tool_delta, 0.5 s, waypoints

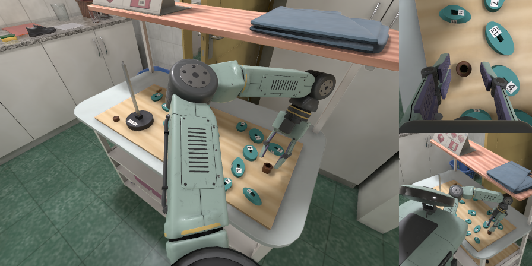R 234 459 366, -34 88 -32, -69 0 72, 47. Base. Head 13 44. Camera 538, 0 69 72, 100 0 0

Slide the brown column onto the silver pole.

R485497525500499500489 B500500500
